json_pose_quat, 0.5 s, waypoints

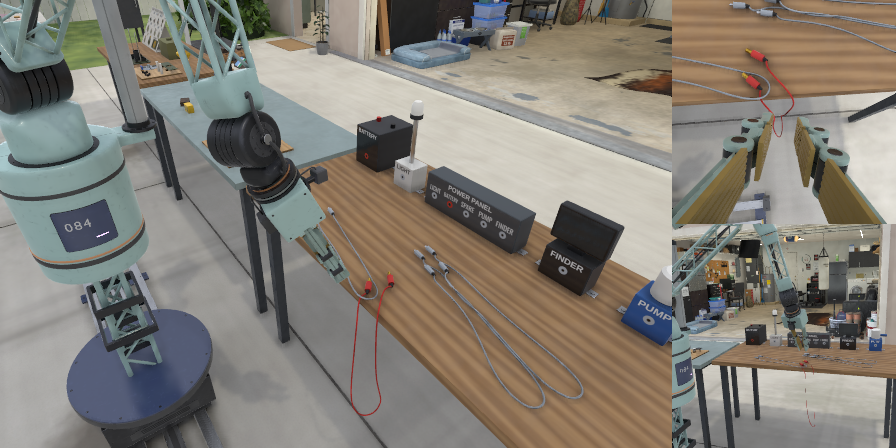R 660 401 171, 10 43 -90, 98 -21 1, 28. Base. Camera 1209 23 742, -67 47 -57, 57 82 0
{"arm": {"position": [0.660, 0.401, 0.171], "rotation": [0.140, -0.757, -0.612, -0.180], "gripper": 0.028}, "base": [0.000, 0.000, 0.000]}

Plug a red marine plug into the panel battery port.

{"arm": {"position": [0.643, 0.482, 0.110], "rotation": [0.248, -0.544, -0.785, -0.164]}}
